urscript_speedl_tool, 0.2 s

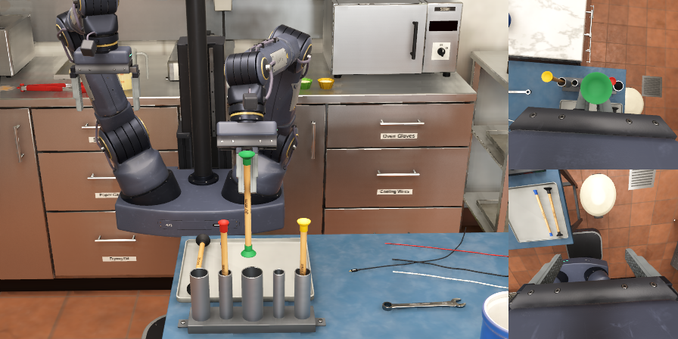R -316 471 1428, 0 100 0, -100 0 1, 110. L -20 557 1190, 0 86 -52, -100 0 1, 11. Base. Camera 847, 0 40 92, 100 1 0

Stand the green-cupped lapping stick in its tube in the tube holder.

speedl(in_tool([-0.002, -0.001, -0.001, 0.00, 0.00, 0.00]), a=5) # right
rq_move(0) # right
speedl(in_tool([-0.105, 0.151, -0.089, 0.00, 0.00, 0.00]), a=5) # left
rq_move(255) # left
set_base([0.000, 0.000, 0.00])
